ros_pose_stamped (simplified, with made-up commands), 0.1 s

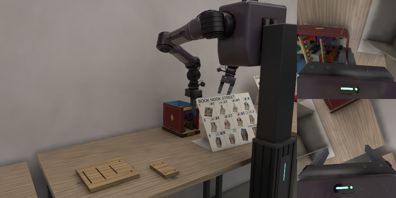R 432 -292 242, 11 29 -95, 94 -35 0, 110. L 427 -8 178, 0 0 -100, -100 1 0, 4. Base. Camera -694 1031 532, 83 -52 -19, -54 -84 -2
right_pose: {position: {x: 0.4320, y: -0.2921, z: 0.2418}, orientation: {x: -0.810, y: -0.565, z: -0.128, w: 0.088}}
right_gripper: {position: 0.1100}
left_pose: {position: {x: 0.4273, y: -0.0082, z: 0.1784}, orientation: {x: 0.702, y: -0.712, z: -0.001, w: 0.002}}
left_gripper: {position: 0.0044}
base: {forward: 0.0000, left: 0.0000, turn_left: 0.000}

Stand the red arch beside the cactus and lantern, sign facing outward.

right_pose: {position: {x: 0.4321, y: -0.2921, z: 0.2418}, orientation: {x: -0.810, y: -0.565, z: -0.128, w: 0.088}}
left_pose: {position: {x: 0.4275, y: -0.0083, z: 0.1727}, orientation: {x: 0.703, y: -0.712, z: 0.000, w: 0.001}}
left_gripper: {position: 0.0000}
base: {forward: 0.0001, left: 0.0000, turn_left: 0.000}
